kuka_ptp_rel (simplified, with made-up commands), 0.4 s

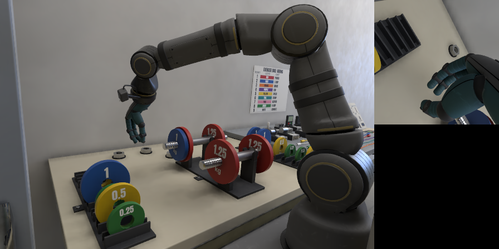R joints -9 14 27 92 -31 58 37, 468 204 148, -16 -19 -97, 98 10 -18, 18, tips 13 26 104, 20 56 105, 5 56 105. Torso joints 452. Base. Camera -88 439 301, 80 -57 -18, -57 -82 4

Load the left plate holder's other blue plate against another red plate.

PTP_REL {A1 -11.24, A2 -1.08, A3 1.43, A4 4.17, A5 -10.01, A6 -2.72, A7 26.64}
GRIP(21.5)
